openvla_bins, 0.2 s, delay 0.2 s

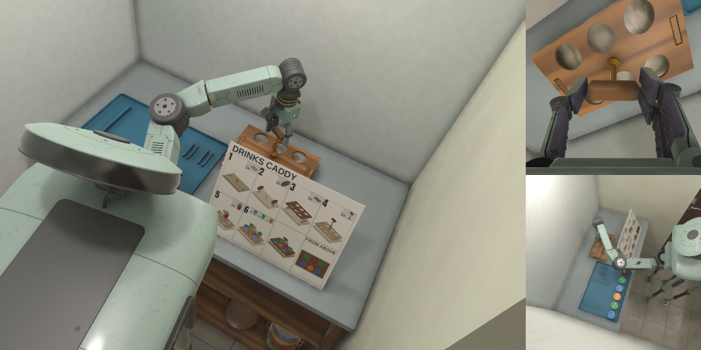R 51 -135 1433, -13 61 78, -57 -69 44, 63. Base. Camera 1219, 13 -60 -79

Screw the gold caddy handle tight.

128 128 128 140 81 66 142 128 128 128
